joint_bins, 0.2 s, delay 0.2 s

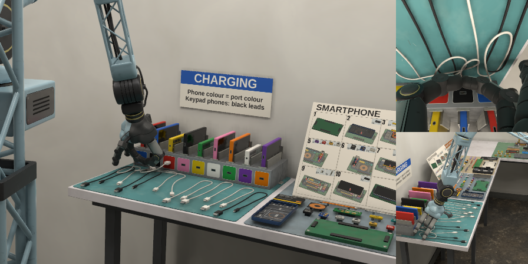R joints 9 56 -7 105 -22 -6 -54, 779 -196 31, 39 -14 -91, 40 91 3, 0, tips 0 -10 158, 30 106 171, 0 7 161, -30 101 173. Torso joints 644. Camera -938 -542 495, 97 10 -20, 12 -99 5

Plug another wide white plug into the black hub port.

127 127 128 129 128 128 128 0 128 126 129 128 132 126 128 131 130 128 135 124 128
